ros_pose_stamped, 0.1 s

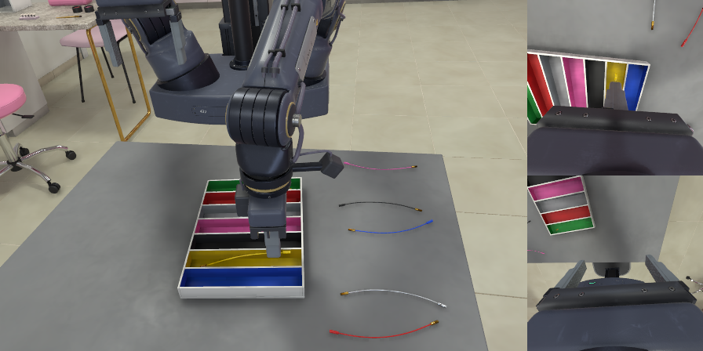R 409 -82 262, 0 0 -100, 0 -100 0, 110. L 649 150 46, -1 0 -100, 100 8 -1, 0. Camera 1102 231 508, -80 -15 -58, -13 99 -8
right_pose: {position: {x: 0.4090, y: -0.0825, z: 0.2625}, orientation: {x: 1.000, y: 0.000, z: -0.001, w: 0.000}}
right_gripper: {position: 0.1100}
left_pose: {position: {x: 0.6495, y: 0.1504, z: 0.0460}, orientation: {x: -0.679, y: -0.734, z: 0.003, w: 0.001}}
left_gripper: {position: 0.0000}

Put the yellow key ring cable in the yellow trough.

right_pose: {position: {x: 0.4088, y: -0.0826, z: 0.2626}, orientation: {x: 1.000, y: 0.000, z: -0.001, w: 0.000}}
left_pose: {position: {x: 0.6495, y: 0.1510, z: 0.0272}, orientation: {x: -0.680, y: -0.733, z: 0.002, w: 0.000}}
